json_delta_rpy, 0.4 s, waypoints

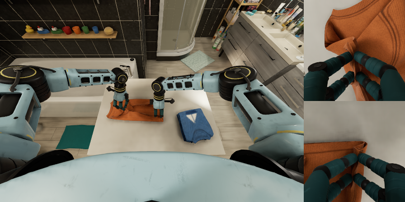R 369 -40 40, -40 0 -92, -92 -1 40, 0, tips 18 -3 130, 19 12 130, -19 5 129, -19 -11 129. L 411 195 71, -33 14 -94, 86 -38 -35, 0, tips 20 6 131, 19 -9 132, -19 -5 132, -19 9 131. Base. Head 0 60. Camera 121 1 657, 50 0 -87, 0 -100 0

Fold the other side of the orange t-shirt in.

{"right": {"position": {"x": 6.2, "y": 0.2, "z": -8.8}, "rotation": {"roll": 0.0, "pitch": 2.9, "yaw": 0.1}, "grip": 0.01, "thumb": {"thumb_x": 0.2, "thumb_y": 26.2, "thumb_z": -19.4}, "index": {"index_x": 0.0, "index_y": -39.6, "index_z": -29.4}, "middle": {"middle_x": 0.0, "middle_y": -34.5, "middle_z": -28.0}, "ring": {"ring_x": 0.0, "ring_y": 35.3, "ring_z": -25.9}}, "left": {"position": {"x": 15.7, "y": 0.6, "z": -20.9}, "rotation": {"roll": 1.2, "pitch": 2.4, "yaw": -5.5}, "thumb": {"thumb_x": -1.0, "thumb_y": -30.1, "thumb_z": -21.5}, "index": {"index_x": 0.0, "index_y": 42.6, "index_z": -35.2}, "middle": {"middle_x": 0.0, "middle_y": 42.7, "middle_z": -37.8}, "ring": {"ring_x": 0.0, "ring_y": -41.7, "ring_z": -33.7}}, "base": {"forward": 0.2, "left": 0.1, "turn_left": 0.0}, "head": {"pan": 0.1, "tilt": -0.4}}
